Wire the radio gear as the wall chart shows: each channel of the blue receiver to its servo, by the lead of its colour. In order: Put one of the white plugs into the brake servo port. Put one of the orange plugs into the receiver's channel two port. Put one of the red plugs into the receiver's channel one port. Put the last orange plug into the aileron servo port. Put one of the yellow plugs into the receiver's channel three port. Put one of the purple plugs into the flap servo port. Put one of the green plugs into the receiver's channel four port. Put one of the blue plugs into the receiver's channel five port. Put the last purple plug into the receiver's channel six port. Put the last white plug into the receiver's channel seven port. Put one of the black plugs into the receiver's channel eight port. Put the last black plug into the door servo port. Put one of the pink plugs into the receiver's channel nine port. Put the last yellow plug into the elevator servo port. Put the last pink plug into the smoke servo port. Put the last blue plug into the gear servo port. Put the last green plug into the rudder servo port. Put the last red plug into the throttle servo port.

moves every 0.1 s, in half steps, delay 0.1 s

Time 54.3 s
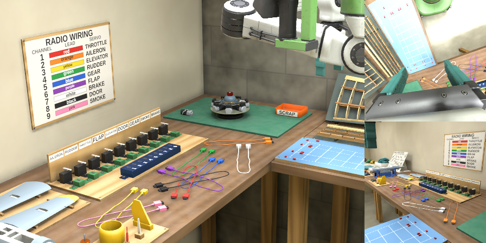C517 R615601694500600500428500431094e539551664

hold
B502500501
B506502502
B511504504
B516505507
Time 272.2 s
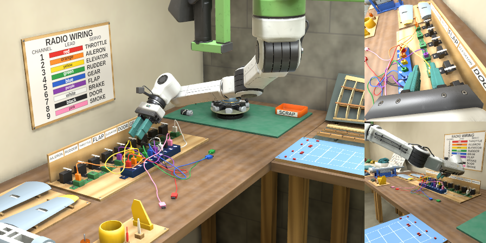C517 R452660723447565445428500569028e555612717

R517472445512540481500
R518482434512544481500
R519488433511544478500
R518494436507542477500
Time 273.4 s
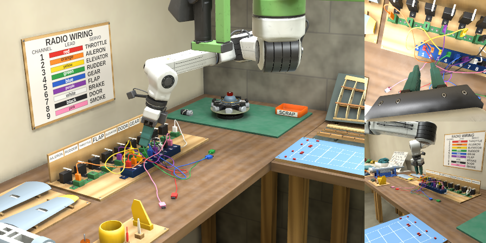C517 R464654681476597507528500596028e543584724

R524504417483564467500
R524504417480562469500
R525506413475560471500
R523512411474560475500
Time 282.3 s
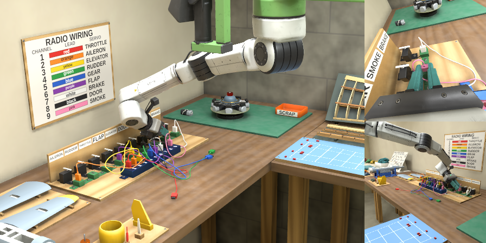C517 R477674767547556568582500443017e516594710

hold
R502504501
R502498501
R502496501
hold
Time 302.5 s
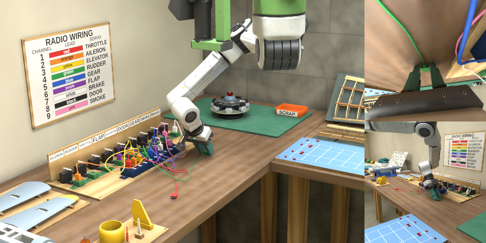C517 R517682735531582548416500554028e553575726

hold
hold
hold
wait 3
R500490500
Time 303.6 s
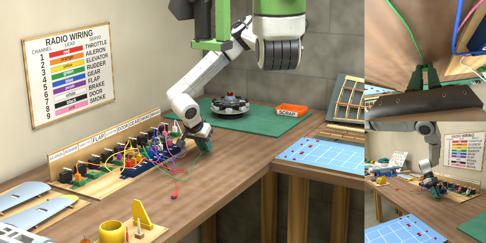C517 R516678735530583548416500554017e554571726

R469422463482500509500
R456426447479500514500
R442438432474502517500
R431454418472502516500
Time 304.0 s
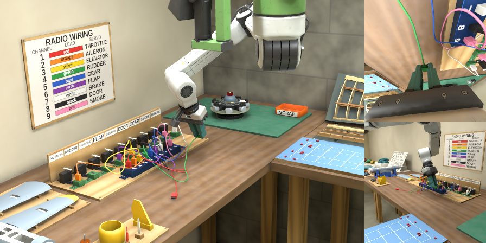C517 R508660725522591535416500554017e559559726

R423470409474502517500
R419480404474502517500
R417484403474502517500
R417484403473500519500
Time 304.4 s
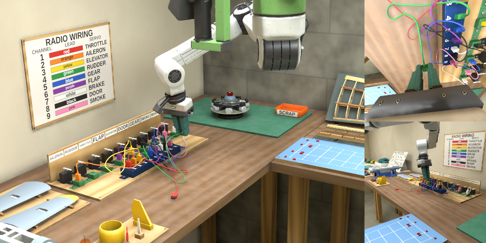C517 R493654708512598518417500555017e554560726

R416486407473500519500e465540498
R412488420471502520500e468548496
R406494433468502522500e471558493
R397500455466500523500e477568493
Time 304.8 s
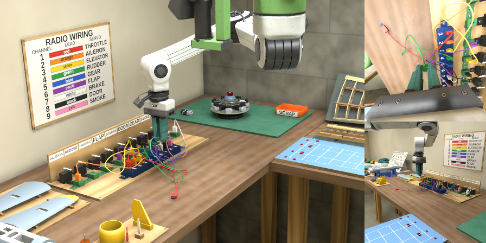C517 R474651688499600498417500556017e546568725

R390504476463500526500
R385510494460500529500
R381510507457502531500
R381518511457502531500
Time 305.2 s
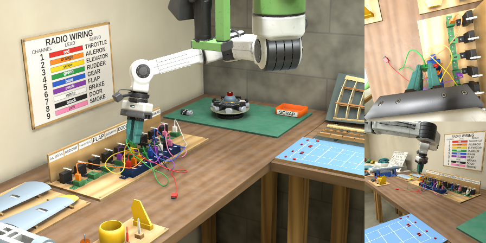C517 R448652682479592467417501556017e539590721

R390524512459502531500
R405534510461502530500
R424542510465502527500
R448546507473502521500
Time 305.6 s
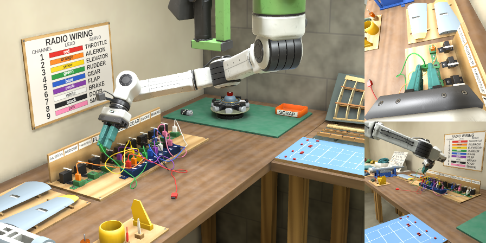C517 R427656683463573443417501556017e531606713

R469544505481502515500
R484534504489500509500
R495524503494500505500
hold
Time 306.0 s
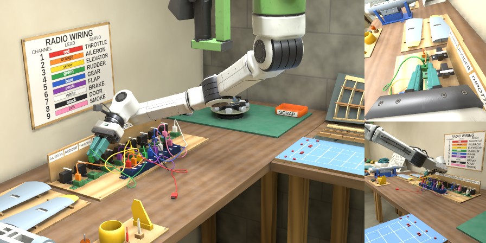C517 R419665684455558433417501556017e525617704

R500504500
hold
hold
hold
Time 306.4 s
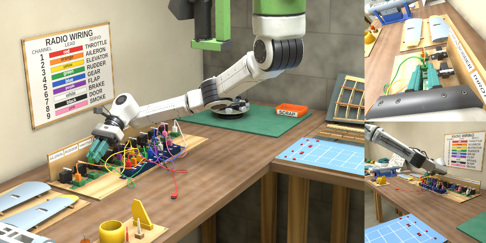C517 R419667684454558432417501556017e524618703

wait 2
R503510499504500508500
R505520497509500513500
R505524497509500513500
R503520497507500511500
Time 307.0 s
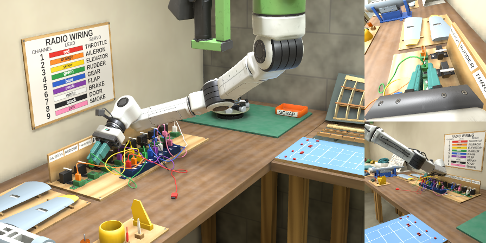C517 R419669684451557434418495556017e527620703

R505514497
R505508497
R505504497499500497500
R503504499496500492500
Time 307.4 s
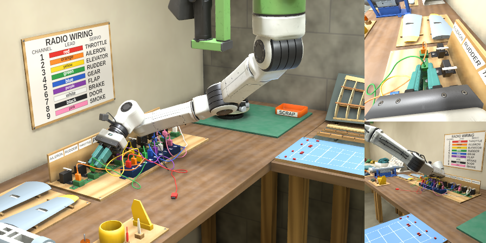C517 R420672684448557436418489556017e529623702

R500506500493500487500
R497508501490500484500
R497510501493500487500
R500514500
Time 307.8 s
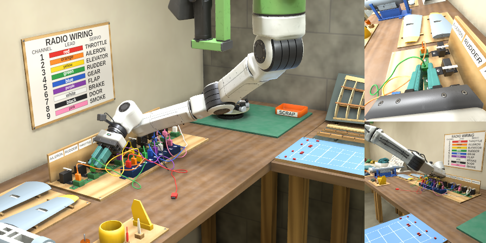C517 R420672684452557433418498557017e525621701

R500516500
R502518501
hold
hold
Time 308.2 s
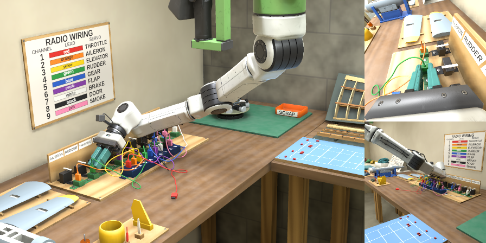C517 R420674684453556432418500557017e524621700

hold
R500504500
R500498500
hold
hold
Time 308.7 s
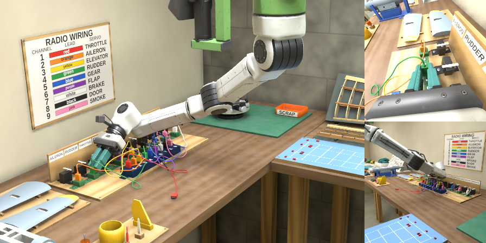C517 R420674684454557433418500557017e524621700

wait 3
R502496501
hold
hold
R500498500
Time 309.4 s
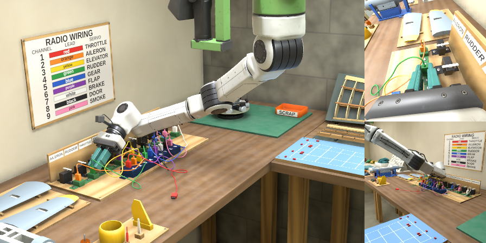C517 R420674684454558433418500557017e524621701

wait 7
R500498500500500500511
hold
hold
hold
hold
hold
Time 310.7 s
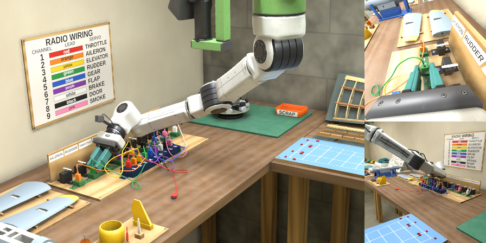C517 R419674684454558433418500557028e524621701

hold
R505486506
R512460514
R513426519
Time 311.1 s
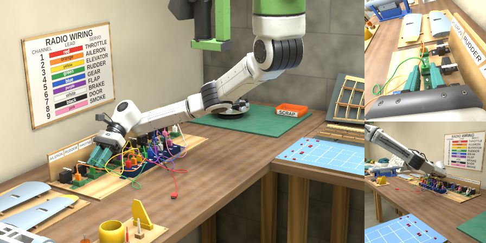C517 R421670685454558433418500557028e526619703

R512398516
R507398511
R503418503
R501448498
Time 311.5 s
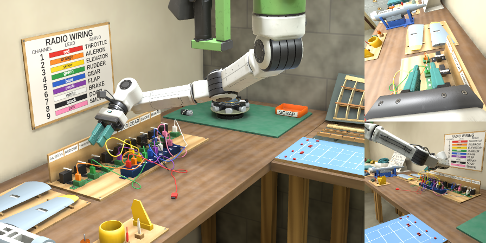C517 R422652688454558433418500557028e530613709

hold
R500496500
hold
hold
